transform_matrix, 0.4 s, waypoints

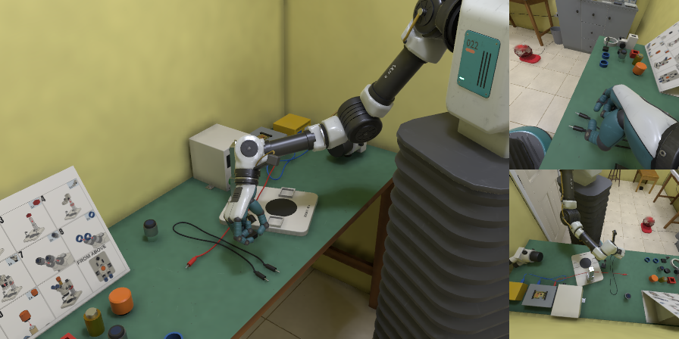R 448 -211 811, -28 37 -89, 90 43 -10, 8, tips 18 30 106, 18 63 108, 6 44 74, -10 40 66, -21 40 60. Base. Camera 757 680 1570, -28 -81 -51, -94 35 -4
matrix: -0.347 0.896 -0.276 0.448 0.823 0.433 0.369 -0.211 0.450 -0.099 -0.888 0.811; gripper: 0.008; thumb: 0.018 0.030 0.106; index: 0.018 0.063 0.108; middle: 0.006 0.044 0.074; ring: -0.010 0.040 0.066; little: -0.021 0.040 0.060
base: 0.000 0.000 0.000

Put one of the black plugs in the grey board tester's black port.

matrix: -0.291 0.908 -0.301 0.473 0.839 0.393 0.377 -0.194 0.461 -0.143 -0.876 0.760; gripper: 0.009; index: 0.018 0.063 0.107; little: -0.021 0.040 0.059
